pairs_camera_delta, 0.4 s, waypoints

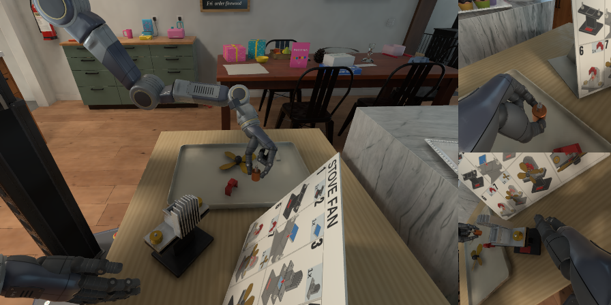R -232 163 430, 28 -27 92, 74 67 -3, 29, tips 55 104 74, 27 143 97, 4 154 102, -18 145 97, -40 123 85. L 81 57 678, -23 97 2, -91 -23 35, 11, tips 15 -28 124, 15 -64 125, 6 -45 63, -10 -42 56, -22 -42 51. Base. Camera 497, -1 -83 -56

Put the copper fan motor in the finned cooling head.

R: position x=+0 y=+0 z=+0 thumb thumb_x=+0 thumb_y=+0 thumb_z=+0 index index_x=+0 index_y=+1 index_z=+0 middle middle_x=+0 middle_y=+0 middle_z=+0 ring ring_x=+0 ring_y=+0 ring_z=+0 little little_x=+0 little_y=+0 little_z=+0 | L: position x=-24 y=-41 z=-70 rotation rx=+6.7 ry=+22.5 rz=-9.9 grip=-11 thumb thumb_x=+1 thumb_y=-14 thumb_z=-4 index index_x=+2 index_y=+15 index_z=-5 middle middle_x=+0 middle_y=+0 middle_z=+0 ring ring_x=+0 ring_y=+0 ring_z=+0 little little_x=+0 little_y=+0 little_z=+0
